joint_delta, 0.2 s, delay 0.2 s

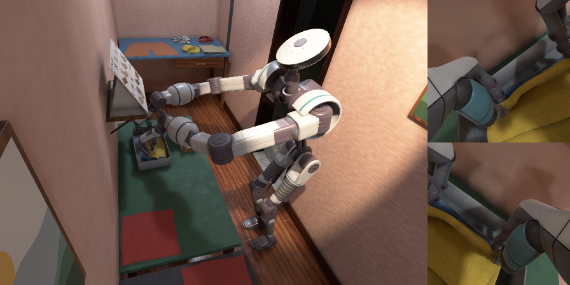R joints 69 52 -50 82 56 -55 16, 842 -400 63, 1 1 -100, 99 14 1, 0, tips 22 40 153, 29 59 153, 7 57 153. L joints 97 3 -95 69 41 -68 77, 827 -217 59, 1 1 -100, -100 4 -1, 0, tips 23 -46 152, 33 -64 155, 6 -66 154. Torso joints 496. Base. Camera 861 1038 1110, -27 -74 -62, -96 29 7

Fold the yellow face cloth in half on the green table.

R506483500475498503489500t503526491i500482492m500494497 L496493503468503518481500t502473489i496519491m500509495 B500500500
